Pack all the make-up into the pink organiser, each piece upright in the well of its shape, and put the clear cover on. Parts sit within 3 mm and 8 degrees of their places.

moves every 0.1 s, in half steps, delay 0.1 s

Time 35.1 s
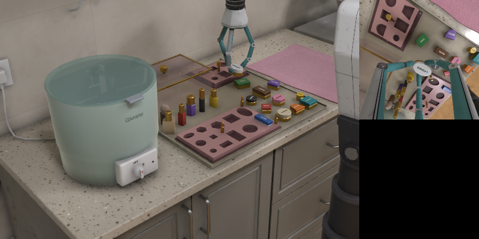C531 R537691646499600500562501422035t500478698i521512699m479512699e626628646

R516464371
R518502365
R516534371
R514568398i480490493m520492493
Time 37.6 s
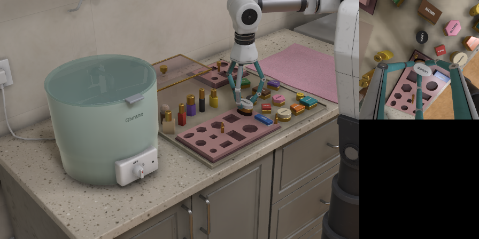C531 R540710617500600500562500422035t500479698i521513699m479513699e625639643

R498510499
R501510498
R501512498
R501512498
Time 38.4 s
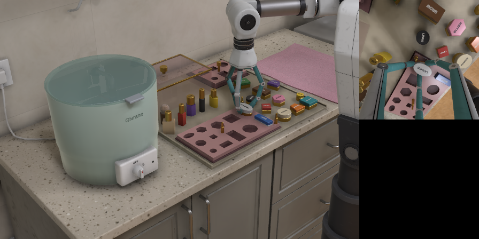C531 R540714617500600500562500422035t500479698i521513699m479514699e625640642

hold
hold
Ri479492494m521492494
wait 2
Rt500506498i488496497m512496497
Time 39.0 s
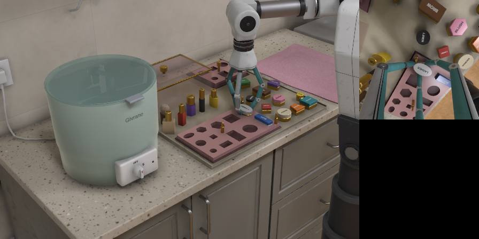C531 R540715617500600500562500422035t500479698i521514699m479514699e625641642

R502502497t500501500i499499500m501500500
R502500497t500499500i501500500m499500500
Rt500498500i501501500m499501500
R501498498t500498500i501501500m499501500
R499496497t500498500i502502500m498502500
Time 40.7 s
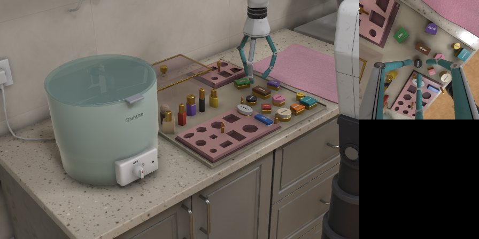C531 R554700643500600500561500421046t500470699i525515699m474515699e643629644

R526566545
R512556522
R505534508
R503516499
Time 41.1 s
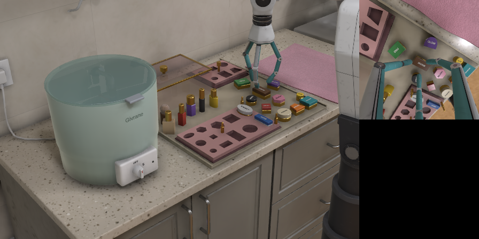C531 R558710649500600500562500421046t500470699i525515699m474515699e646631643

hold
hold
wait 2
R498504496500496500500
R499512494500492500500
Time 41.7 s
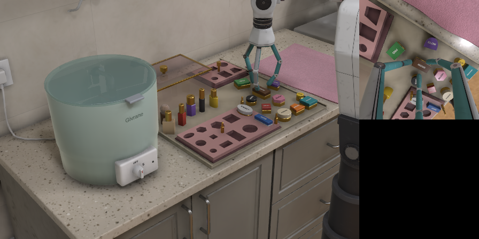C531 R558710649500600500562500421046t500470699i525515699m474515699e647631643

R499520494500492500500
R499524494
R499524497
R499520497
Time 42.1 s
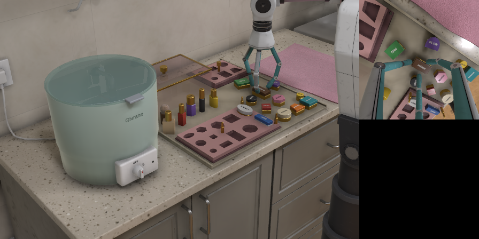C531 R558714649500600500564500423046t500470699i525515699m474515699e646633643

R499512497
hold
hold
Rt500502500i498499500m502499500
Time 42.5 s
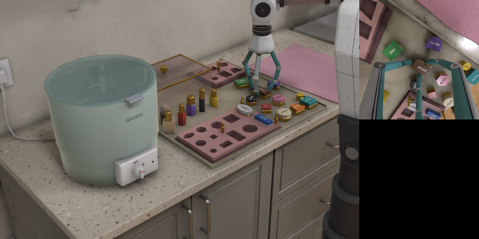C531 R558716649500600500565500424046t500470699i525515699m474515699e646633643

Rt500508500i493496500m507496500
Rt500501500i499499500m501499500
Rt500505499i493496498m507496498
Rt500510497i487492496m513493496
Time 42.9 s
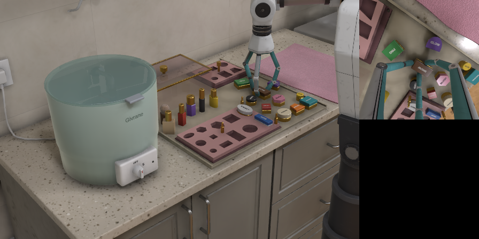C531 R558716649500600500564500424037t500474699i521512699m479512699e646633643

Rt500514496i484491495m516491495
Rt500511497i485492496
Rm514493496
Ri484492495
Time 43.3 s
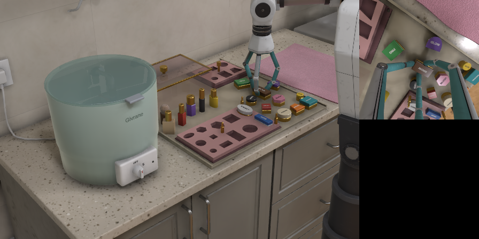C531 R558716649500600500565500424029t500479698i519510699m482510698e646633643

Rm515493496
Rm515493495
Rt500510498i483492495m516493495
Ri483492494
R499490497i482491494m517492495
R499478497t500511497m517492494
R497456489i481491494m518492494
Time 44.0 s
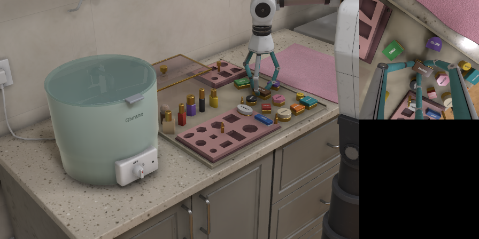C531 R558716649500600500565500424029t500479698i519510699m482510698e646633643

R493436477
R482426453i481491493
R469428424e473484509
R459440399
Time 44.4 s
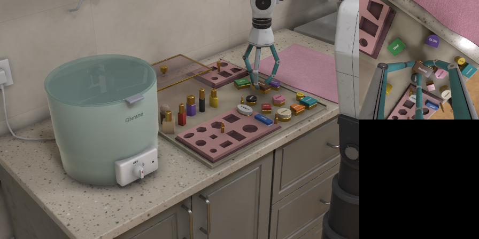C531 R556707645500600500564500424029t500480698i519510699m482510698e644631644

R452454383
R451470375501502498500
R448480371
R446488370500502500500i481492493m519493494
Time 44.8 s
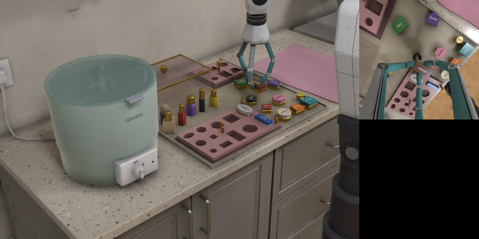C531 R547700624500600501564501423029t500480698i518510699m482510698e633632645

R446494370498502499500
R446498370
R446502370
R447508373500502500500
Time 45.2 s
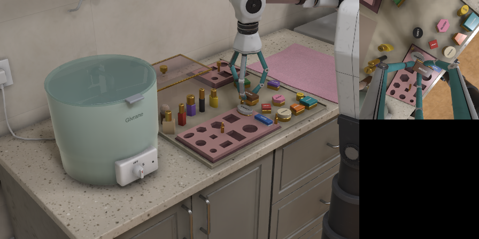C531 R540699606500600500563500423029t500480698i519511699m482510698e617638642

R451518378
R459530395
R470540420
R480542450499500502500
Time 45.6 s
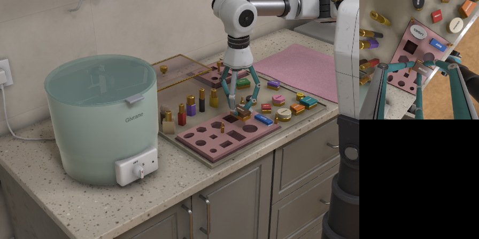C531 R532703588501600501563500422029t500480698i519511699m482510698e602644637

R491540473
R497530489t500510497i480492493m519493493
hold
hold
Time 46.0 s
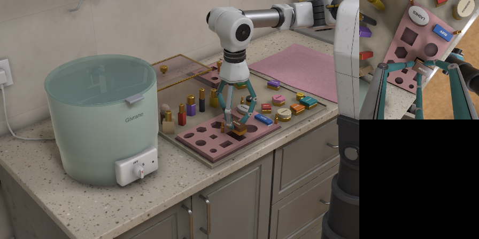C531 R530709584500600500563500422029t500480698i518511699m482511698e601647635

hold
Rm520494494
R500498496
hold
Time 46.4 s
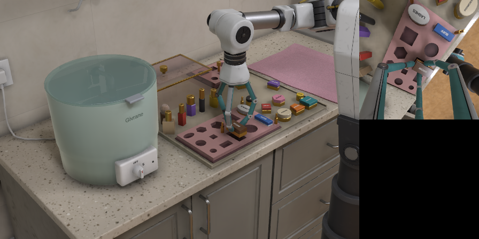C531 R530710584500600500563500422029t500480698i519511699m482511699e602647635

hold
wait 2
Rt500508498i479493493m520493493
hold
hold
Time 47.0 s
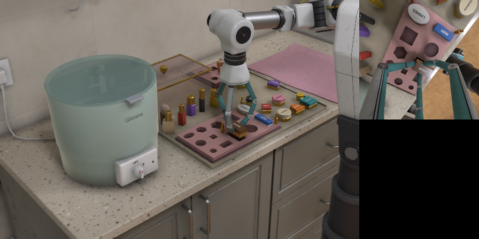C531 R530710584500600500563500422029t500480698i518511699m482511699e601647635

R498500499500502500500
R497504501500504500500
R497508501
R498510499
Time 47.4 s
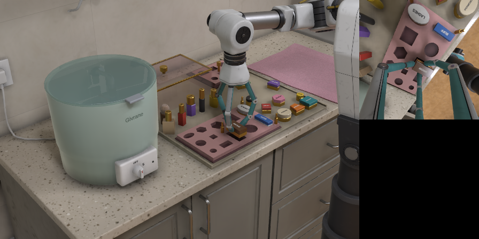C531 R530710584500600500562500421029t500480698i518511699m482511699e602647635

R501512498
R501512498
R501512498
R499510497
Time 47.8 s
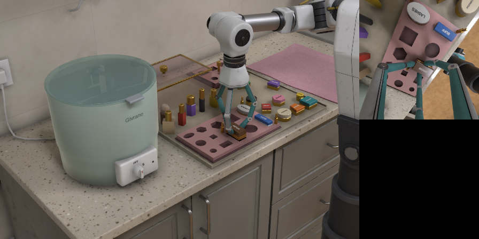C531 R530712584500600500561500421029t500480698i518511699m482511699e602648634

R499510497
R499510497
R499510497
hold
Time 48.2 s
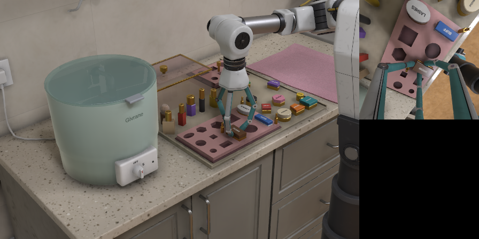C531 R530714584500600500561500421029t500480698i518511699m482511699e602649634

Rt500507499i479493493m521493493
hold
hold
hold
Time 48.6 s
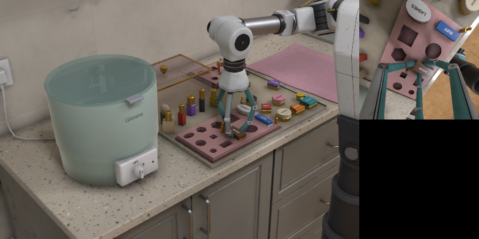C531 R530715584500600500561500421029t500480699i518511699m482511699e602649634

Rt500504499i488496497m512496497
R499500497t500501500i499500500m501500500
Rt500499500i501500500m499500500
Rt500498500i501501500m499501500
R501498498t500498500i501501500m499501500
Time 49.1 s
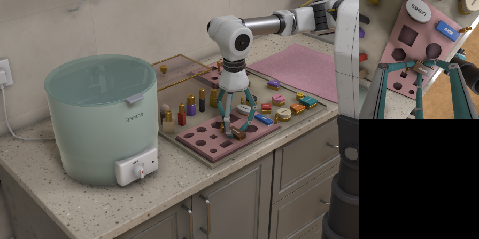C531 R529715584500600500561500421033t500479699i520512699m481512699e602649634

R501496498t500497500i502502500m498501500
R501490498t500497500i503502500m497502500
R501480498i503502500m497502500
R504464500t500498500i501500500m498501500
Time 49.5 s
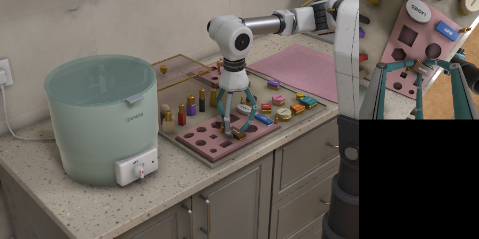C531 R530713584500600500561500421040t500475699i523514699m477514699e602649634

R511452509t500496500i502501500m497501500
R529448532
R551452558i502501501
R571466582
